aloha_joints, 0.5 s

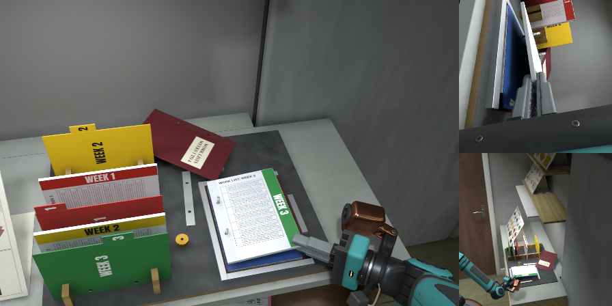R joints 67 -6 140 96 75 -46, 439 -349 857, 98 14 -12, 11 5 99, 5. Base. Camera 294 137 1572, 38 -59 -71, -81 -58 5
[1.175, -0.098, 2.445, 1.668, 1.308, -0.809, 0.05, 0.000, 0.000, 0.000]

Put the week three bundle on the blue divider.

[1.174, -0.101, 2.444, 1.657, 1.295, -0.782, 0.36, 0.000, 0.000, 0.000]
